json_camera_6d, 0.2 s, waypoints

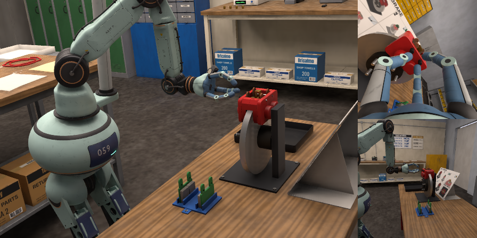R 186 -103 1479, 82 13 -56, -54 -16 -83, 25, tips 0 -21 147, 18 10 146, -18 10 146. Base. Camera 749, -10 -93 -36
{"arm": {"position": [0.186, -0.103, 1.479], "rotation": [0.202, -0.977, 0.062, -0.537, -0.164, -0.827], "gripper": 0.025, "thumb": [0.000, -0.021, 0.147], "index": [0.018, 0.010, 0.146], "middle": [-0.018, 0.010, 0.146]}, "base": [0.000, 0.000, 0.000]}

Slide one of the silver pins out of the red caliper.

{"arm": {"position": [0.190, -0.101, 1.479], "rotation": [0.203, -0.977, 0.064, -0.536, -0.166, -0.828], "gripper": 0.025, "thumb": [0.000, -0.020, 0.146], "index": [0.018, 0.010, 0.147], "middle": [-0.018, 0.010, 0.147]}, "base": [0.000, 0.000, 0.000]}
